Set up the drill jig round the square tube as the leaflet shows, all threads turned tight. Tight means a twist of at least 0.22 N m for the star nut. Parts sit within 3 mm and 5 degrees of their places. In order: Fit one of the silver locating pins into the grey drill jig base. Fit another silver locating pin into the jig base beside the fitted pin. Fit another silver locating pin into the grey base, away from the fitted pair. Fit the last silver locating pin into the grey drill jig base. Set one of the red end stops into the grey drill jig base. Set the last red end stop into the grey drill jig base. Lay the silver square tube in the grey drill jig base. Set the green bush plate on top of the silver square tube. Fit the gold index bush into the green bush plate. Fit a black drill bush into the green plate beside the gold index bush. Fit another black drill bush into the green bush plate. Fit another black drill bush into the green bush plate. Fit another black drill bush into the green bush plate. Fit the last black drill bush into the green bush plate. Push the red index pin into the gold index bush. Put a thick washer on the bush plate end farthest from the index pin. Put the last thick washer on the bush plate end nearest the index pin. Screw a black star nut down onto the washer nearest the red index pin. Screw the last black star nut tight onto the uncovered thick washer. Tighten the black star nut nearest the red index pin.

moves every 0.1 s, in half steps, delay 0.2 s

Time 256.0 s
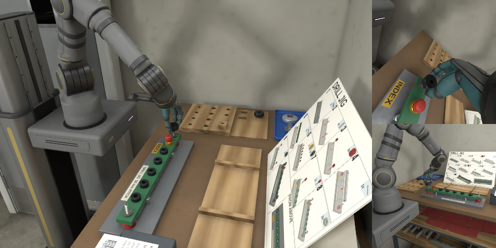C528 R486610454500600500546500589029t513518604i520560605m505559605e424516462

R498502499500580500500
R498500499500586500500
R498498499500566500500
hold
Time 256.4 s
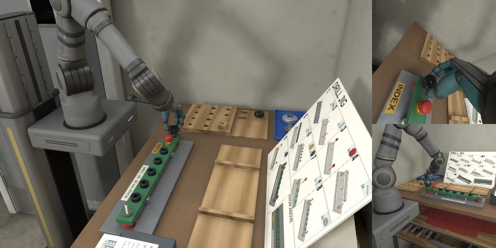C528 R487612454500600500565500576029t512518604i520560605m505559605e422515465

hold
hold
hold
hold
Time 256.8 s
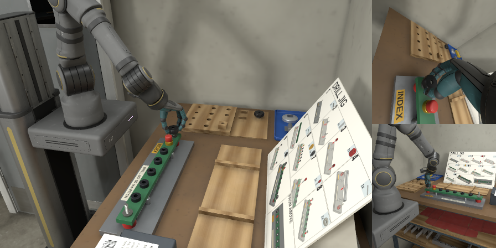C528 R486612454500600500584500554029t512518604i520560605m505559606e418513470

Rt502508498i500496499m500495498
Rt501500500i500499500m500499500
Rt500499500i500501500m500501500
Rt500499500i500502500m500502500
Rt500498500i500502500m500502500
Rt500497500i500503500m500502500
Rt500492500i500508500m500509500
Rt501488500i500513500m500512500
R501500498t501486500i500516500m500514500
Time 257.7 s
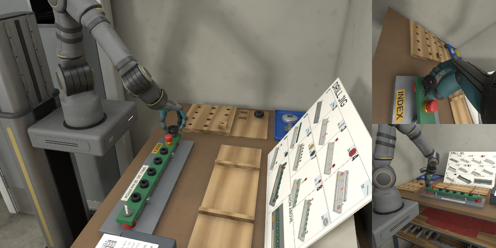C528 R486612454500600500584500554037t512514604i520564605m506563606e418513470

R504502501t501486501i500517500m500516500
R520504510t501488499i499512499m500516499
R534506522t500491499
R539504525t500494498i500503499
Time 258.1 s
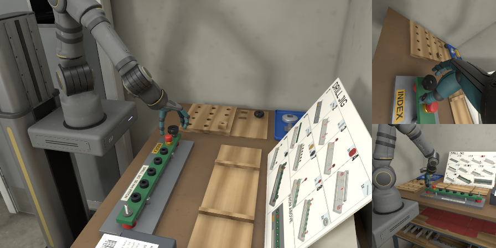C528 R487612454500600500584500554073t513497605i521585606m506581606e418513470

R534504524t500496499
R520502529
R511500534
R513500538
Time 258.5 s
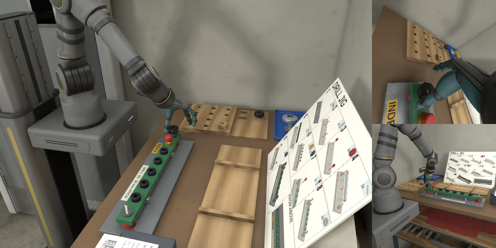C528 R492613458500600500584501554081t513489603i520588605m506589605e420513469

R521500537t502507503
R536500526t500510504
R546500513t498512504
R549500496t495512504
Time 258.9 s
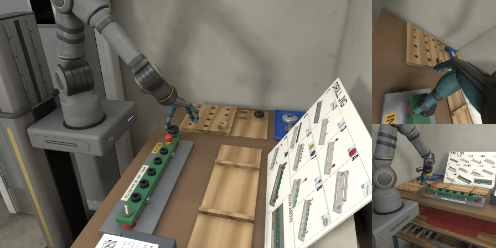C528 R493613463500600500584500554081t516482600i520589604m506589605e421513470

R543500481t493511503
R533502468t491509503
R517502460t490503501
R496500463t490499499
